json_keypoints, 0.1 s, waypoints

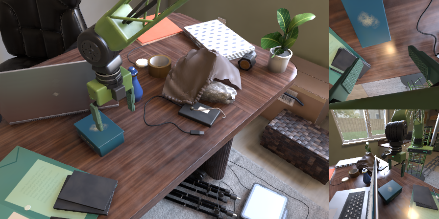R 959 61 144, 0 0 -100, -26 -96 0, 104. Camera 535 494 722, 37 -63 -68, -86 -51 -1
{"arm": {"points": [958.7, 61.2, 264.2, 975.1, 120.8, 144.1, 942.3, 1.3, 144.3]}}

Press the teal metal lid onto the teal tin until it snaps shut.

{"done": true}
